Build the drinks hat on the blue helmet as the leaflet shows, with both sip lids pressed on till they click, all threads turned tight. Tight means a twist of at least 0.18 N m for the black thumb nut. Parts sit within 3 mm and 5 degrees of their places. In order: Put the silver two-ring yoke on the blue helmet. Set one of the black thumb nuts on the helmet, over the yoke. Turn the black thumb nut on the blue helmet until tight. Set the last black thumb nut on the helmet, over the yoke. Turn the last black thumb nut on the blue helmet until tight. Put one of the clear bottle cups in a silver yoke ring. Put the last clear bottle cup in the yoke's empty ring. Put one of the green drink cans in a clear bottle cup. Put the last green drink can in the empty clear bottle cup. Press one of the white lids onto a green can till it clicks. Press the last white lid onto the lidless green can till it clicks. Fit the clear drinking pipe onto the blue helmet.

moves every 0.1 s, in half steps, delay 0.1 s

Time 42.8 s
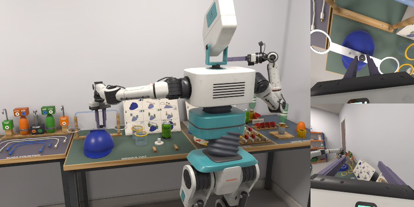C515 R610536655406507534535507593128e684605622 L408640633500600500574500567033e443572566

L500500500500388500500e499492498
L500500500500388500500
L500498500500388500500
L500500500500386500500
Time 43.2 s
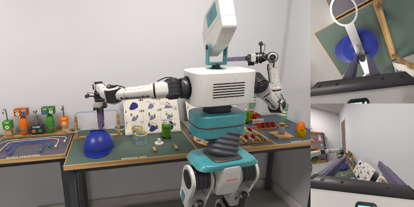C515 R610536655406507534535508593128e684605622 L408640633500600500499500600033e442571566

L500500500500386500500
L500500500500388500500
L500500500500388500500
L500500500500386500500
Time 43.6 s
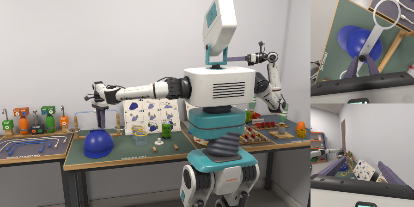C515 R610536655406507534535508593128e684605623 L408640633500600500424500565033e443572566

L500500500500394500500
L500502500500436500500
L500502500499478498500
L500500500
